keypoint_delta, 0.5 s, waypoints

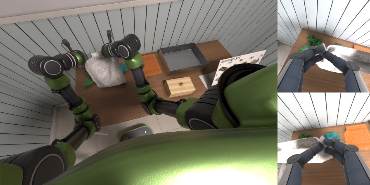R -157 425 463, -22 69 69, 97 6 25, 0, tips 0 -9 142, 12 8 145, -12 8 144. L -308 426 413, -22 69 68, 91 -10 40, 0, tips 0 7 142, 12 -7 145, -12 -8 145. Base. Camera 835, 0 90 43, 100 0 0

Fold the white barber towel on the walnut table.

R516533457507523475507522475t500514493i500489496m500489495 L515533456508523477509522477t500487493i500511495m500512495 B500500500
